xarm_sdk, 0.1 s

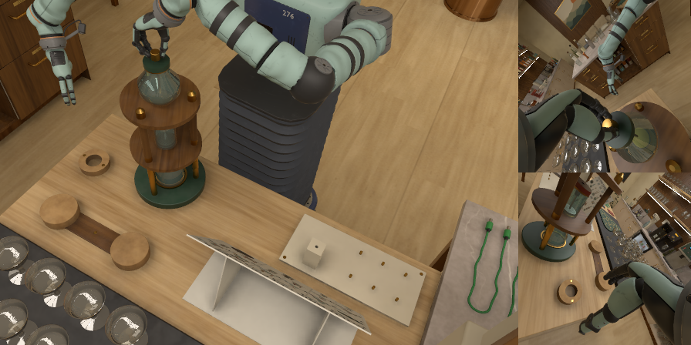R 434 -429 232, 0 0 -100, 68 74 0, 77, tips 12 -6 104, 17 84 106, 3 84 105. L 396 -138 474, -3 3 -100, -30 95 4, 15, tips 13 -24 105, 17 -51 105, 3 -51 105. Base. Camera 1005 438 1115, -56 -26 -79, -51 85 8
right.set_servo_cartesian([433.9, -429.2, 232.5, 179.8, -0.1, 137.5])
right.set_gripper_position(813)
right.move_thumb(12.4, -5.6, 104.5)
right.move_index(17.3, 83.8, 105.5)
right.move_middle(2.9, 84.4, 105.3)
left.set_servo_cartesian([395.9, -137.7, 474.4, 177.7, -1.0, -162.4])
left.set_gripper_position(156)
left.move_thumb(13.2, -23.8, 105.3)
left.move_index(16.8, -51.2, 105.1)
left.move_middle(2.8, -51.1, 105.0)
base.move(0.0, 0.0, 0.0)

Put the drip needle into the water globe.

right.set_servo_cartesian([433.3, -429.3, 232.1, 179.9, -0.1, 137.5])
right.set_gripper_position(816)
right.move_thumb(12.5, -6.0, 104.4)
right.move_middle(2.9, 84.5, 105.3)
left.set_servo_cartesian([396.0, -137.4, 468.3, 177.6, -1.1, -162.4])
left.set_gripper_position(2)
left.move_thumb(12.9, -34.5, 102.8)
left.move_index(16.6, -46.0, 103.6)
left.move_middle(3.3, -45.9, 102.8)
